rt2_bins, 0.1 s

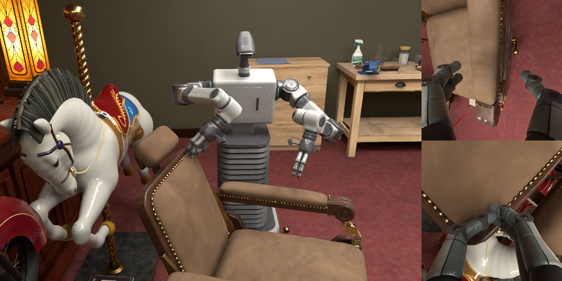R 800 -237 1058, 34 -66 -68, 64 -37 67, 0, tips 0 0 141, 12 3 147, -12 5 147. L 705 207 923, 31 -30 -90, -87 29 -40, 101, tips 0 60 146, 12 -59 147, -12 -59 147. Camera 2112 -105 1648, -93 -4 -38, -3 100 -3

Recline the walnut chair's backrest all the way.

0 128 126 127 128 128 128 255 128 128 128 128 128 128 128 128 128 128 128 128 128 128 128 50 128 128 128 128 128 128 128 128 128
